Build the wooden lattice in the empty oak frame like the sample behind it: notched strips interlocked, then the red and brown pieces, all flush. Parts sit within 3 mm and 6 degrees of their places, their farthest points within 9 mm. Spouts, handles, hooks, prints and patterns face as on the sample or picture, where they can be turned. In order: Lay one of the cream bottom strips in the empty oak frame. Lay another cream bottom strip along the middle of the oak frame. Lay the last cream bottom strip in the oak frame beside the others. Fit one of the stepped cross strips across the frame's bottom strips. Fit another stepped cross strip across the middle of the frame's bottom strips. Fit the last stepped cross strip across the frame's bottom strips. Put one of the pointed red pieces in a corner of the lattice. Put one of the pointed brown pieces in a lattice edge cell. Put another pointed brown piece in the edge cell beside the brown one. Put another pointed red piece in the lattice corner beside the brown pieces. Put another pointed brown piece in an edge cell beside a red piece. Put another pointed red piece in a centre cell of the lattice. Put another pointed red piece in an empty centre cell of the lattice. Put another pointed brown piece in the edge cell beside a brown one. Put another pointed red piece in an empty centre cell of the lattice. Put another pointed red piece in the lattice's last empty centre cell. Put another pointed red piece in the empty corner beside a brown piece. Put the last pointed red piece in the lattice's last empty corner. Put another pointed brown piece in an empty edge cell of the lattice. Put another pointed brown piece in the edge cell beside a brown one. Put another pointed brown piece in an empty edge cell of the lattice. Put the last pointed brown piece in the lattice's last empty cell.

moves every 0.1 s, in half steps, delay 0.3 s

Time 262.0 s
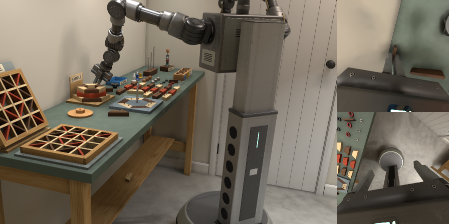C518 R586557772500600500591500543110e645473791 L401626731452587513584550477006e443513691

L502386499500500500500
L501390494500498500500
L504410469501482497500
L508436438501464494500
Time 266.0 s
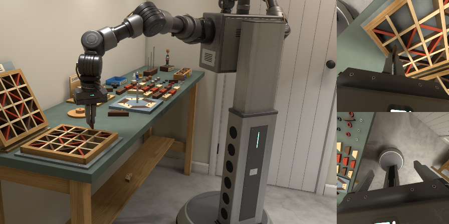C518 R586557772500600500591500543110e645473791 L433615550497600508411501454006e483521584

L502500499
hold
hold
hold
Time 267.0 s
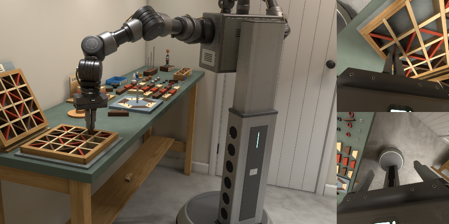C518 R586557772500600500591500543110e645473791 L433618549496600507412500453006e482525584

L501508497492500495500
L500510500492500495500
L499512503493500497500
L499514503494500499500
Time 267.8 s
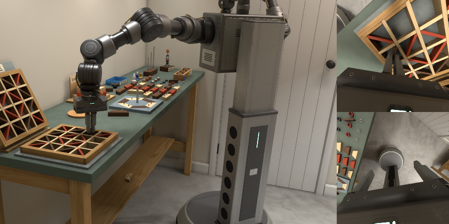C518 R586557772500600500591500543110e645473791 L434622548499600501411500453006e481526585

L500516500
L500514500
L500500500
hold
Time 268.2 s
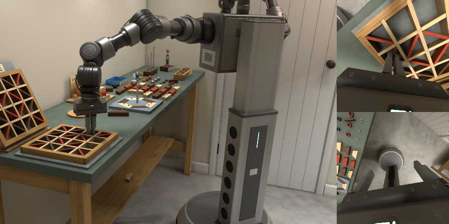C518 R586557772500600500590500543110e645473791 L434625548500600500412500453006e480528585

hold
hold
hold
hold
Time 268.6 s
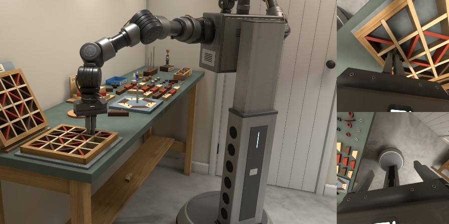C518 R586557772500600500591500543110e645473791 L434625548500600500412500453006e480528585

L498500501500500500510
L498500501500500500509
hold
hold
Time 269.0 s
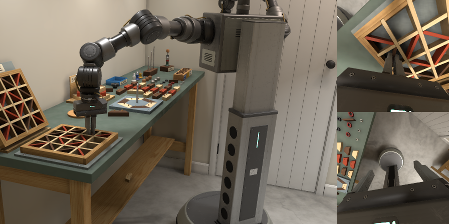C518 R586557772500600500591500543110e645473791 L434625548500600500411500453006e480528585

L501492502
L500466504
L503440515500504500500
L502440547500516500500
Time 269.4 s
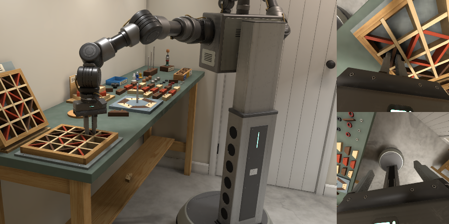C518 R586557772500600500591500543110e645473791 L433625548500600500411500453015e480528585

L502454580500528500503
L500466603500536500500
L499468610500538500500
L498468611502538499500
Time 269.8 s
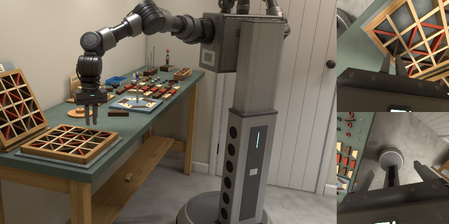C518 R586557772500600500591500543110e645473791 L433615555500600500408500460015e483519585

L501468612502538499500
L500468614502538499500
L500466614502538499500
L499466613502538499500
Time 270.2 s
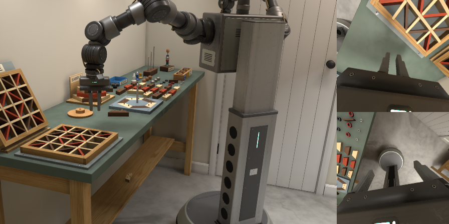C518 R586557772500600500591500543110e645473791 L433608577500600499401500485018e487508586

L499468613500538500500
L499468613500538500500
L498470608502538499500
L500474588502534499500e480490520
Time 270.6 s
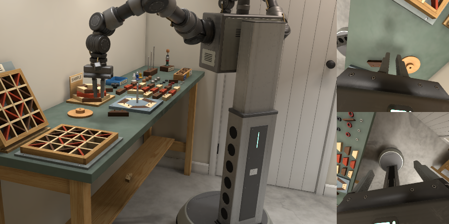C518 R586557772500600500591500543110e645473791 L433601600500600499401500512018e486500590

L500482567502528499500
L502488547502516499500
L500492533
L500496519
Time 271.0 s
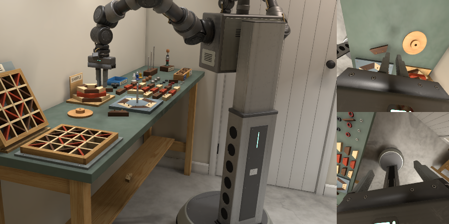C518 R586557772500600500591500543110e645473791 L433596620500600499407500537018e481495595

hold
hold
hold
hold
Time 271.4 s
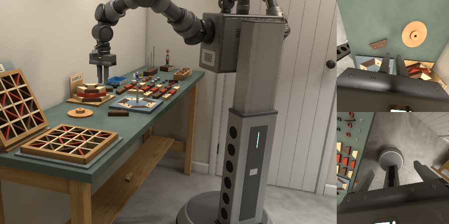C518 R586557772500600500591500543110e645473791 L433594626501600500409501541018e479495597

hold
B499500497
B498500490
B496500480
B494500470
L501498502 B492500461
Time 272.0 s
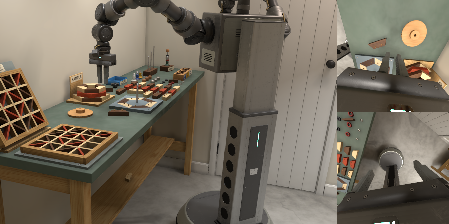C518 R586557772500600500591500542110e645473791 L432594627501600500409501542018e479495597

R504500500 L501498502 B491500454
L501500502500502500500 B490501446
L501500502 B489501438
B487501433
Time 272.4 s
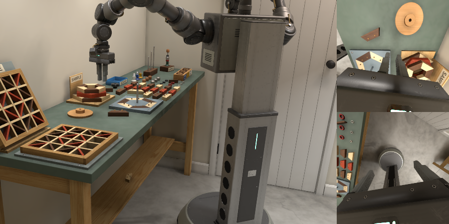C518 R598557770500600500595500532110e656473783 L429594642501600500414501551018e473495606

B486501428
B486501426
L500500500 B486501424
B486501422
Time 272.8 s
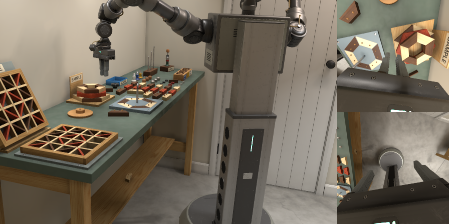C518 R618557763500600500599500512110e678473765 L427594671501600500427501568018e463495626

B486501423
B487501425
R502500499 B487501428
B488501433
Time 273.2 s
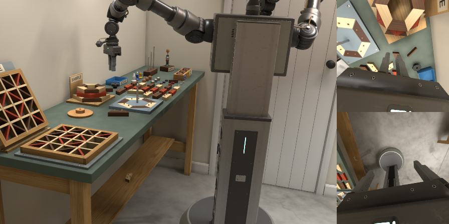C518 R640557749500600500599500489110e698473738 L433594705501600500445501583018e457495653

B489501438
L499500498 B491501445
R498500501 B492501452
B494501462
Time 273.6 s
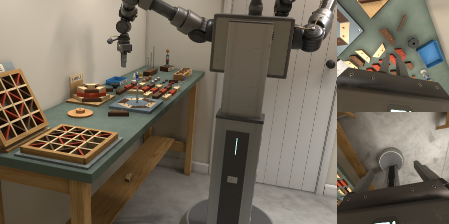C518 R657557732500600500595500468110e711473708 L445594734500600499464501593018e458495679

R498500501 L499500498 B496501471
B497501480
hold
R498500501 L499500498
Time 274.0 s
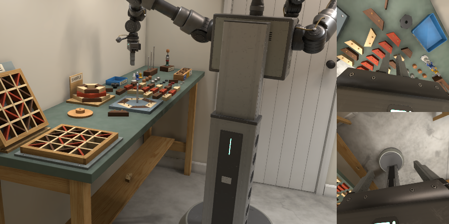C518 R665557721500600500590500456110e716473688 L455594749500600499476501597018e461495695

hold
hold
hold
hold
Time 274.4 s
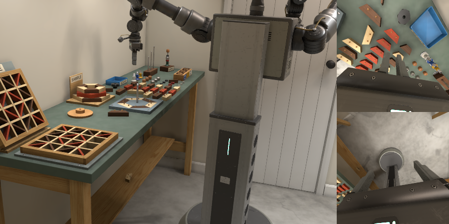C518 R666557719500600500589500454110e717473684 L456594752500600499478501598018e462495698

hold
hold
hold
L524500518 B500500500
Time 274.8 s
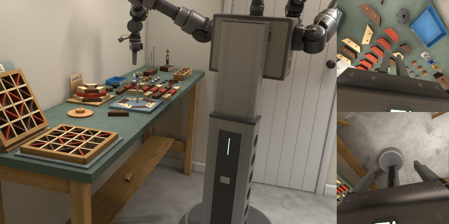C518 R666557719500600500589500454110e717473683 L457594752500600499478501598018e462495698

L548500538
L571500554
L582500564
L586500566
L586500566
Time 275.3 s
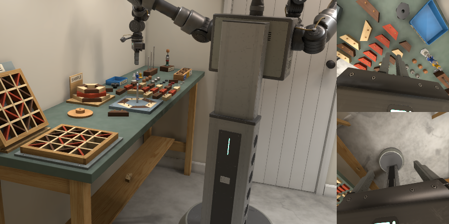C518 R666557719500600500589500454110e717473683 L461594756500600499478501598018e462495701

L586500566
L586500566e515522586
L587500565e526508588
L587500565e531510589
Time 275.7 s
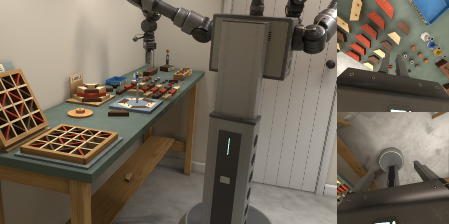C518 R666557719500600500589500454110e717473683 L478594769500600499478501598018e462499716

L584498565e529526586
L582498564e530534583
L574504559502498499500e540514577
L570510557e558478572
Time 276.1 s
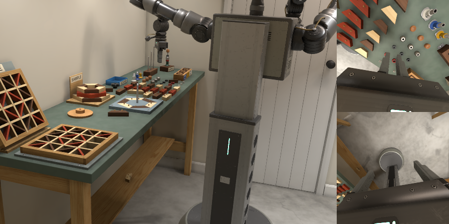C518 R666557719500600500589500454110e717473683 L495594782500600499478501598018e466502734

L562528548e561474565
L548560533
L528586518
L508592509
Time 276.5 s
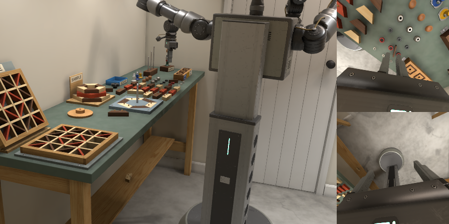C518 R666557719500600500589500454110e717473683 L510595795500600499477501597018e475504750

L499578503
L498554501
L502528499
L502510499
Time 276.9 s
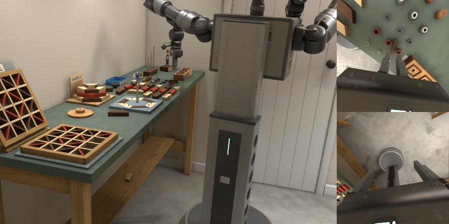C518 R666557719500600500589500454110e717473683 L517610799500600499477501597018e482508761

hold
L500500500
hold
hold
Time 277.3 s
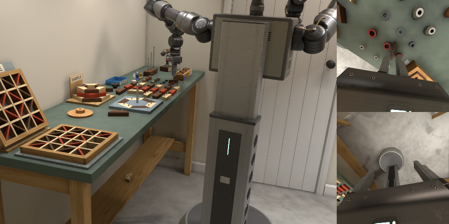C518 R666557719500600500589500454110e717473683 L517618799500600499477501597018e483512763

hold
hold
L498504501
L497508502
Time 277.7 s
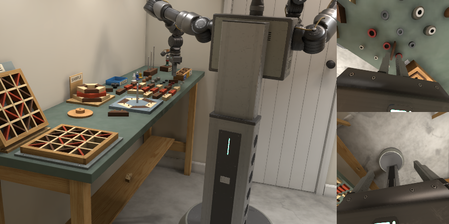C518 R666557719500600500589500454110e717473683 L517618799500600500477501597018e483512763

L497510499
L499510498501502502500
L500510500
L500510500
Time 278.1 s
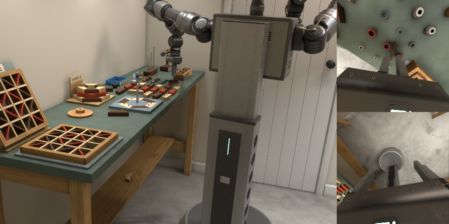C518 R666557719500600500589500454110e717473683 L516619800500600500477500597018e483512763

L500510500
L500510500
L500510500
L500510500
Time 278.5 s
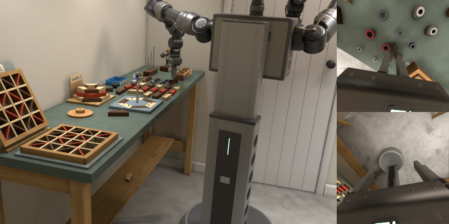C518 R666557719500600500589500454110e717473683 L516621799500600500478500598018e484513764

L500512500
L500512500
L502510499
L502510499
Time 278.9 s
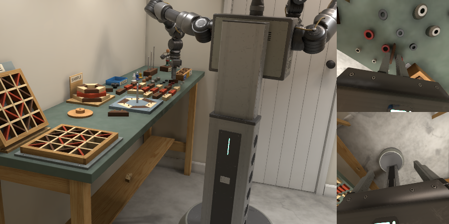C518 R666557719500600500589500454110e717473683 L516623799500600500478500598018e484514765

L500510500
L500510500
hold
hold
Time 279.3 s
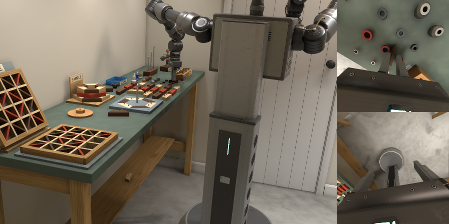C518 R666557719500600500589500454110e717473683 L516626799500600500478500598018e485515766

L500500500
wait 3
L500500500500500500482
hold
hold
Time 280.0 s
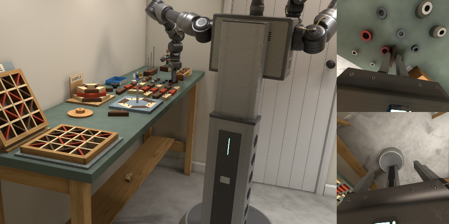C518 R666557719500600500589500454110e717473683 L516627799500600500478500598018e485516766

hold
L500496500
L500472500
L502444499
L501418497
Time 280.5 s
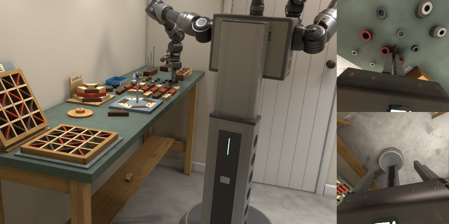C518 R666557719500600500589500454110e717473683 L516627799500600500478500598006e485516766

L501402497
L499394498
L498394497
L484410482498504501500
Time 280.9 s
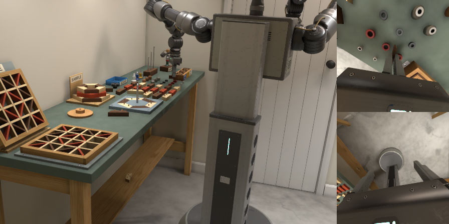C518 R666557719500600500589500454110e717473683 L516617800500600500478500598006e483511762

L466428462500512500500e466470441
L445458440500520500500e457476426
L432482425498526501500e451486417
L428498418498526501500e455486412
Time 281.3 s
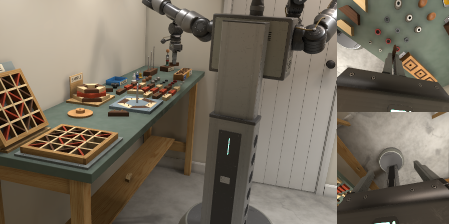C518 R666557719500600500589500454110e717473683 L515597798500600500479500598006e480502755

L431500419498526501500e464474407
L431500419500526500500e477464405
L431500419500528500500
L428498418498528501500
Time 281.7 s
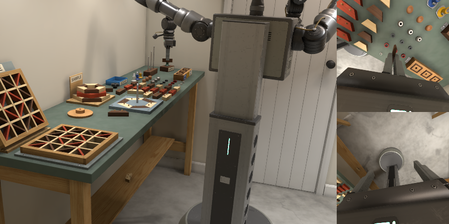C518 R666557719500600500589500454110e717473683 L503591784500600500495500600006e470499738

L429498420498526501500e488480408
L438500430498526501500e487492418
L451500443500524500500e495492434
L465500461e500490455
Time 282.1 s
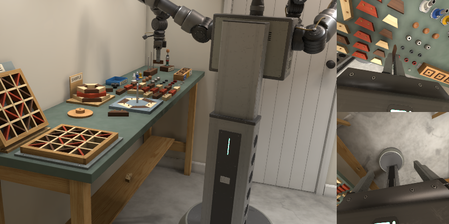C518 R666557719500600500589500454110e717473683 L489591768500600501515499599006e466492718

L477500472500506500500
L489502486
hold
hold
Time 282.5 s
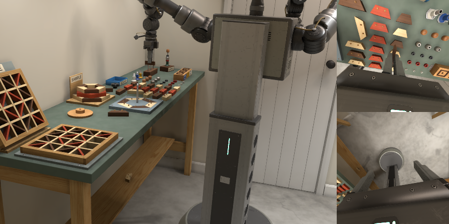C518 R666557719500600500589500454110e717473683 L479591756500600501529499596006e465490704

hold
L500498500
hold
B497500505
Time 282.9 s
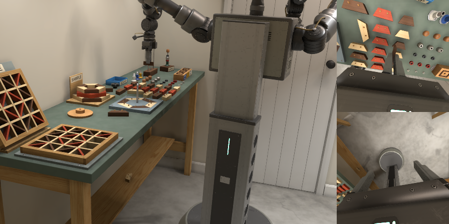C518 R666557719500600500589500454110e717473683 L477592754500600500530499595006e465489702

B492500515
B485500528
R495498496 L496500493 B479499540
B473499551
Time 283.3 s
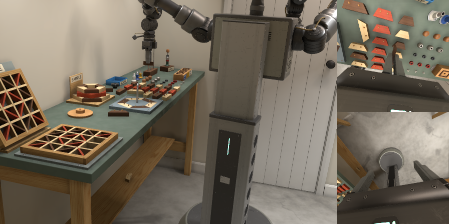C518 R666557719500600500589500454110e716473683 L477591753500600500530500595006e465489701

R495498496 L496500493 B468498560
B463498567
L500498496500498500500 B461497572
B459497575
